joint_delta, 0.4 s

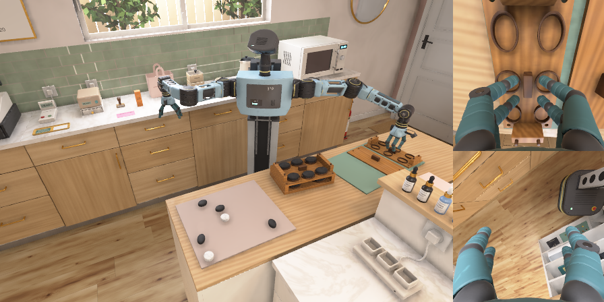R joints 98 26 84 116 83 89 -52, 78 -590 182, 0 0 -100, 0 100 0, 112, tips 19 -66 131, 19 66 131, -19 66 131, -19 -66 131. L joints 96 112 -112 57 -83 75 -108, 136 758 52, 0 -1 -100, 62 -79 0, 30, tips 19 23 131, 19 -23 131, -19 -23 131, -19 23 131. Torso joints 680. Base. Camera 1592 36 916, -83 -15 -54, -15 99 -4

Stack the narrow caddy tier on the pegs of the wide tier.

R500500501501501499500500 L515493460489514476494501t500500500i500500500m500500500r500500500 B500500500
